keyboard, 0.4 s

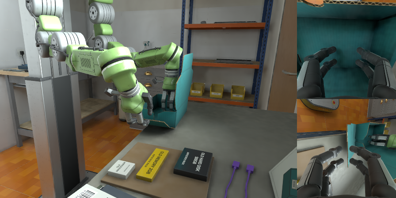R -16 243 667, 23 74 63, 27 -67 69, 17, tips 19 -17 146, 18 15 146, -18 15 146, -18 -15 146. L 105 306 951, 0 100 1, 36 0 93, 50, tips 18 32 147, 18 -33 147, -18 -33 147, -18 33 147. Base. Camera 1189, 0 27 96, 100 -1 0

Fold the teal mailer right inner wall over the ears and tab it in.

R> a5 f50 s11 i11 l4 x8 thumb 0 5 0 index 0 -5 0 middle 0 -4 0 ring 0 5 0 L> f23
